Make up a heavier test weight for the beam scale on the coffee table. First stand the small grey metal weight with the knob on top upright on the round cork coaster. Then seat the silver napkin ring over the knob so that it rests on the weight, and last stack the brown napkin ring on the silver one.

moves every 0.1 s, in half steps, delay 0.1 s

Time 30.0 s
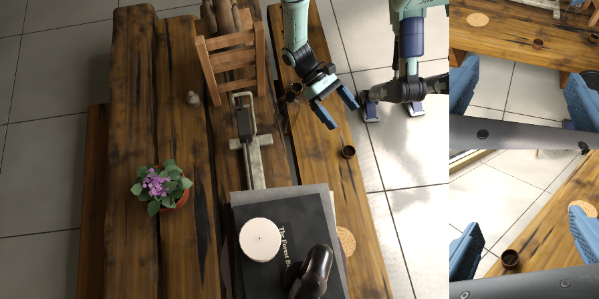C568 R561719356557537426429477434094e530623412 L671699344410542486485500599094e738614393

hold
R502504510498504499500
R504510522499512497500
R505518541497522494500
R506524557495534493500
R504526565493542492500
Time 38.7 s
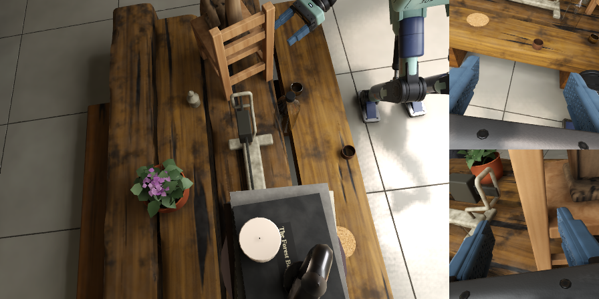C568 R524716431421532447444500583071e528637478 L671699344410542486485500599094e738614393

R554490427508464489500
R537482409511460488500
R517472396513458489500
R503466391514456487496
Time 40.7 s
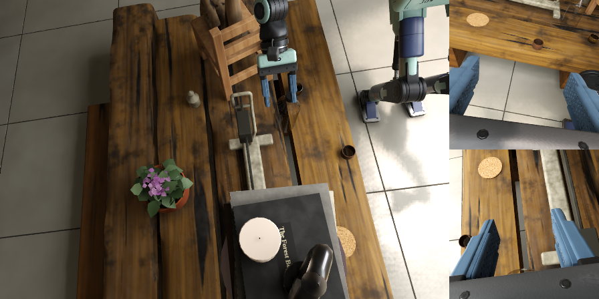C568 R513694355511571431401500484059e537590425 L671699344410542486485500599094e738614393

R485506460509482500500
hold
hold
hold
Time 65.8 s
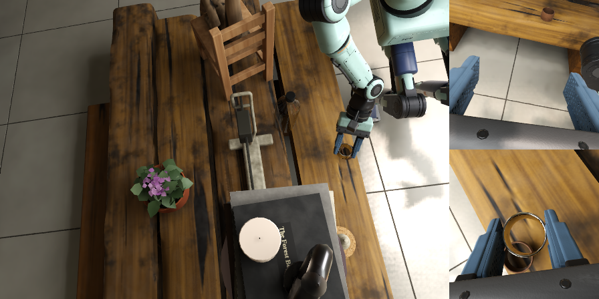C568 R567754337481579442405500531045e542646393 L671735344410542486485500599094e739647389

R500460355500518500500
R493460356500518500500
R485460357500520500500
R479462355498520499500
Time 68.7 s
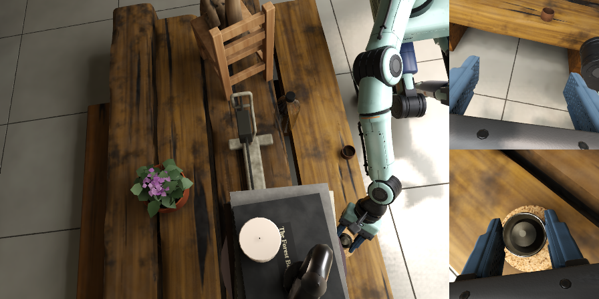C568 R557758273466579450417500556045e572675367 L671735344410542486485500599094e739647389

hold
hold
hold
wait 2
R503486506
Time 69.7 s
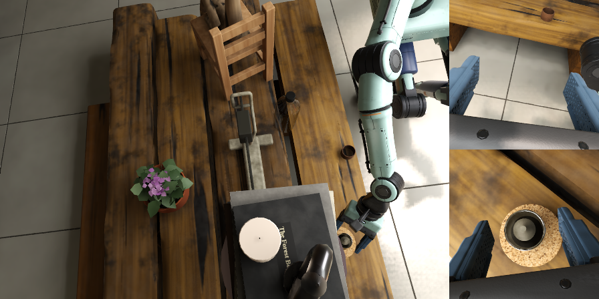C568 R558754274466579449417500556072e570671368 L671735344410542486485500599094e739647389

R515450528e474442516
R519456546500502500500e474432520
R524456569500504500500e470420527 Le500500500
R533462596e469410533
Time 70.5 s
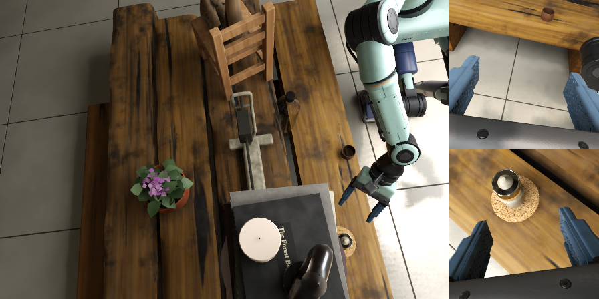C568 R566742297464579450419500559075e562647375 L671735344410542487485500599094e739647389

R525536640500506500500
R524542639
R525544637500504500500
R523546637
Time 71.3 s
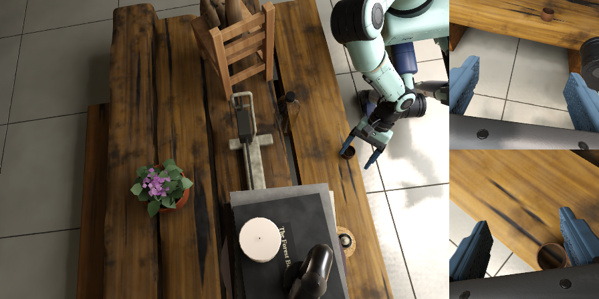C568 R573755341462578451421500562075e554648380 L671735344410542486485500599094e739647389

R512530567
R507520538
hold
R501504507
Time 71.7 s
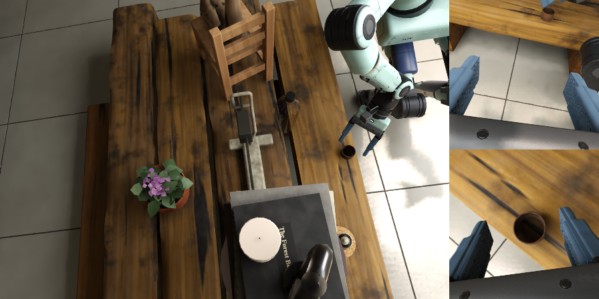C568 R575759350462578451421500562075e553653380 L671735344410542486485500599094e739647389

hold
hold
hold
R496516495
R493532492
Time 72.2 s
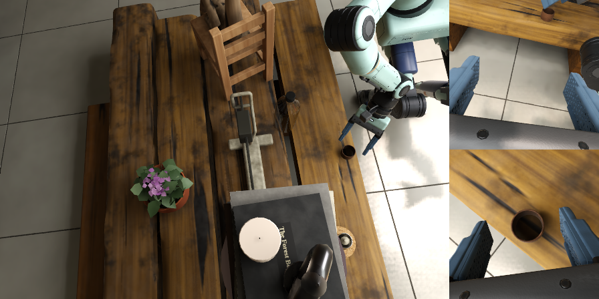C568 R575759350461578451421500562075e553654380 L671735344410542486485500599094e739647389

R489550487
R487560486
R489556487
R491546491
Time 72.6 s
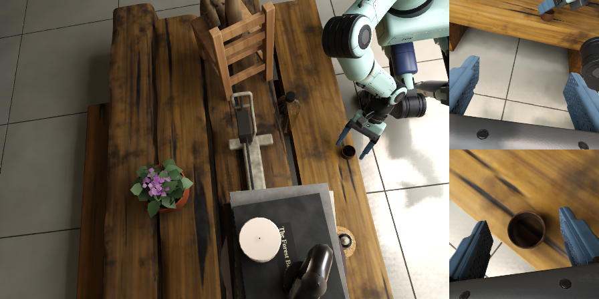C568 R573768348461578451421500562075e552661379 L671735344410542486485500599094e739647389

R495530493
hold
hold
R500500500500500500460
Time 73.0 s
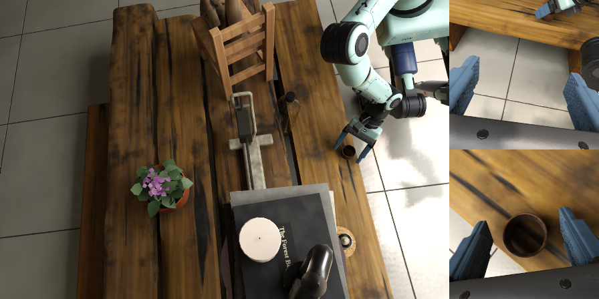C568 R572771347461578451421500562075e552664379 L671735344410542486485500599094e739647389

R502500501500500500460
R502500501500500500460
R500500500500500500460
R500500500500500500490
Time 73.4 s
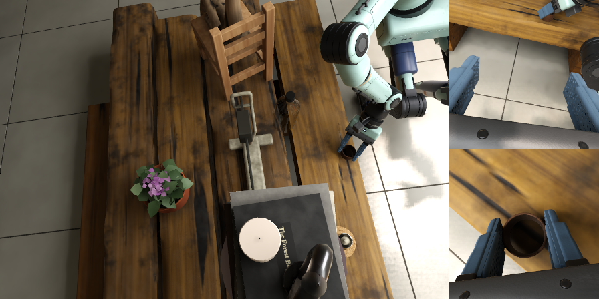C568 R573771347461578451421500562045e552664379 L671735344410542486485500599094e739647389

R500500500500500500490
R499500502500500500490
hold
hold
R500500500
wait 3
R500484500
R500470500
R500456496
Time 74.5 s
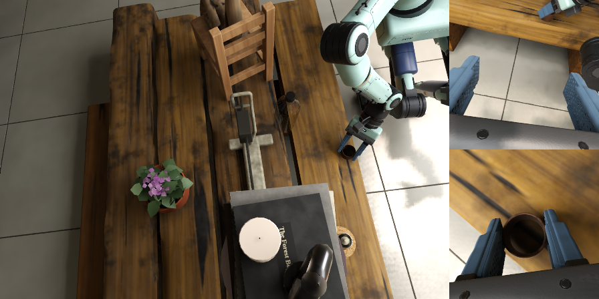C568 R573771347462578451421500562045e552663379 L671735344410542486485500599094e739647389

R498452487
R500444466
R500436441
R500426410500502500500
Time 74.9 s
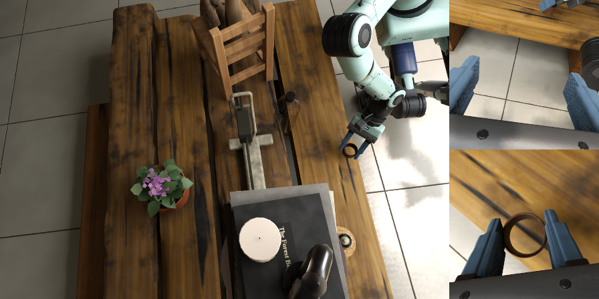C568 R572763345461578451421500562045e553654380 L671735344410542486485500599094e739647389

R501424387
R498428370
R496436362e527466492
R488446356e528486485
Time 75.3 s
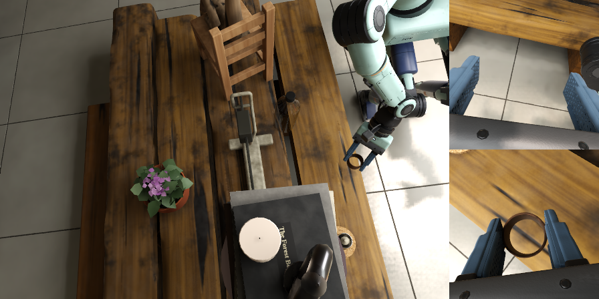C568 R572753331461578452422500563045e557646379 L671735344410542486485500599094e739647389

R483454353e525502482
R472462352
R465468352
R457476355
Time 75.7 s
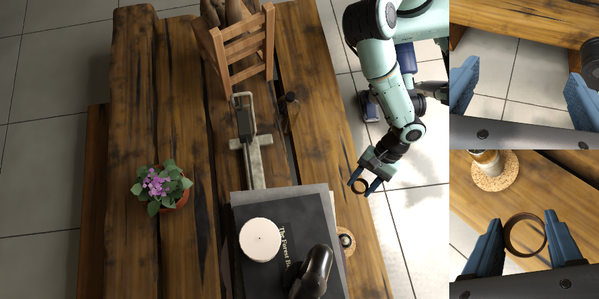C568 R569745305461578452422500563045e562646376 L671735344410542486485500599094e739647389

R450484358
R447496365
R446506376
R455516406
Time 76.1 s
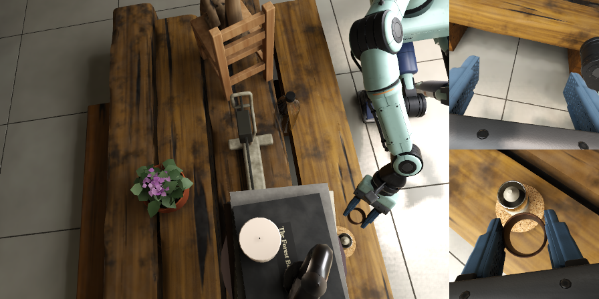C568 R562742283461579452422500563045e567656370 L671735344410542486485500599094e739647389

R467522438
R480522469
hold
hold
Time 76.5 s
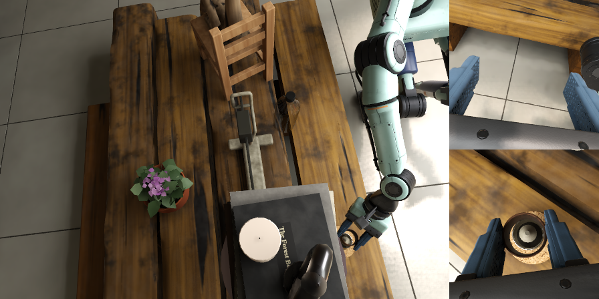C568 R557745273461578452422500563045e571666368 L671735344410542486485500599094e739647389

R498502499
hold
hold
R500510500
R500518500
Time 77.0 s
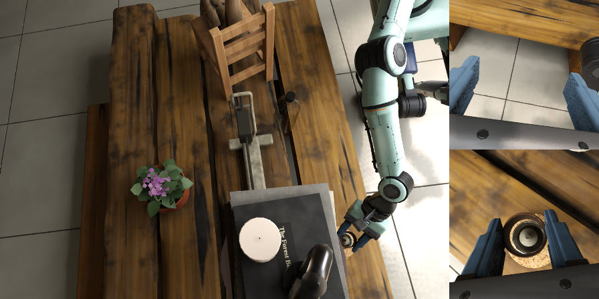C568 R557746273461578451422500562045e571666368 L671735344410542486485500599094e739647389

R500524500
R500524500
R500522500
R502520501
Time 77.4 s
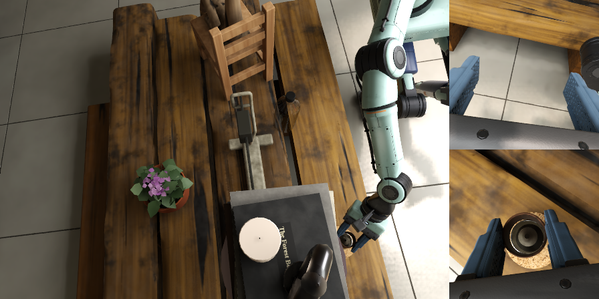C568 R557749273461578451422500563045e572669367 L671735344410542486485500599094e739647389

R500516500
hold
hold
hold
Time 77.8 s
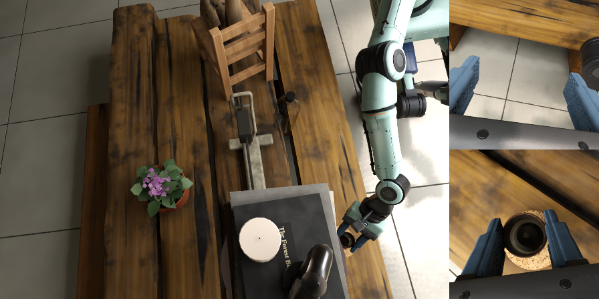C568 R557751273461578451422500563045e572670367 L671735344410542486485500599094e739647389

R500502500500500500527
hold
hold
hold
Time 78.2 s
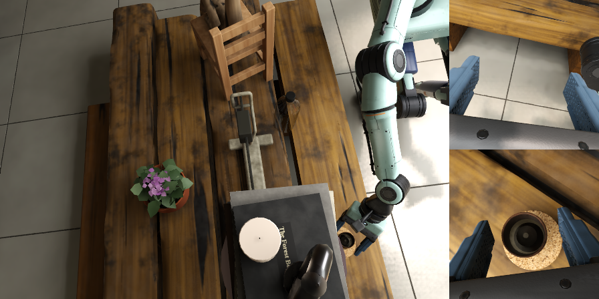C568 R557752273461578452422500563072e572670367 L671735344410542486485500599094e739647389

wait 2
R504486505
R509470509
R512444515
R516426522500500500511
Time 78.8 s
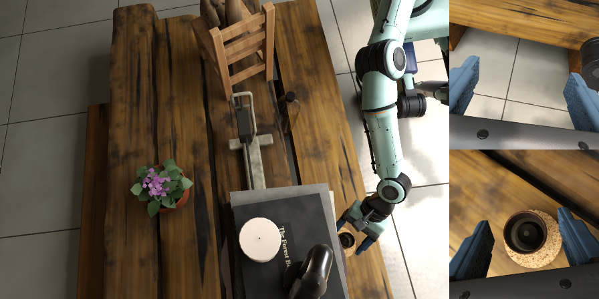C568 R558748274461578451422500562072e571666368 L671735344410542486485500599094e739647389

R520406526
R525392529500500500517
R525384529
R525388529500500500504
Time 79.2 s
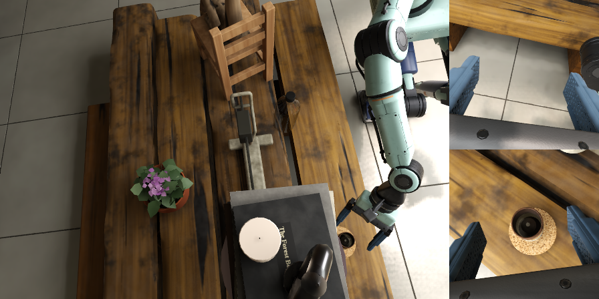C568 R560735277461578451422500562090e568656370 L671735344410542487485500599094e739647389

R519406524
R515430519
R508458511
hold
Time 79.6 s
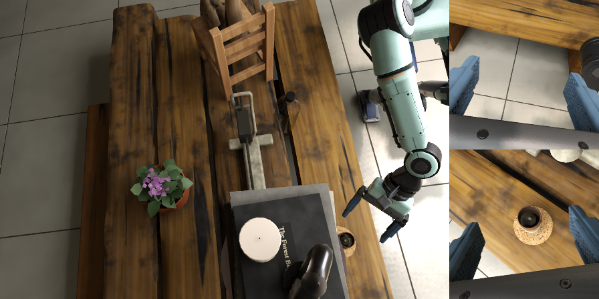C568 R564720281461578451422500562094e567641374 L671735344410542486485500599094e739647389

hold
R500498500
hold
hold
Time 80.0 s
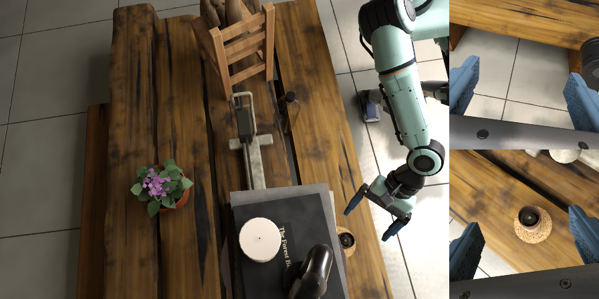C568 R564719281461578451422500562094e567640375 L671735344410542486485500599094e739647389

hold
hold
hold
hold
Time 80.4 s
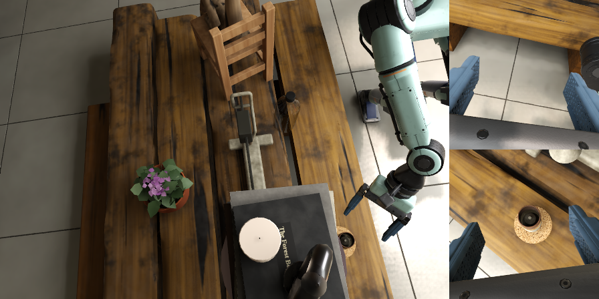C568 R564719281461578451422500562094e567640375 L671735344410542486485500599094e739647389

hold
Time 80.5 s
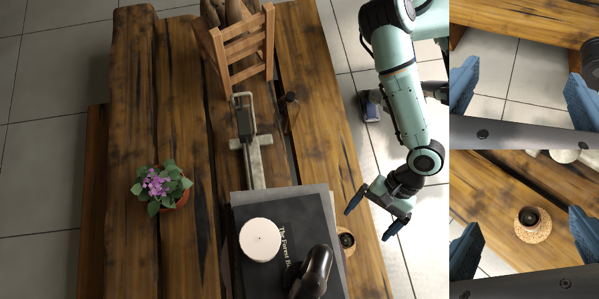C568 R564719281461578451422500562094e567640375 L671735344410542486485500599094e739647389

hold
hold
hold
hold
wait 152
done
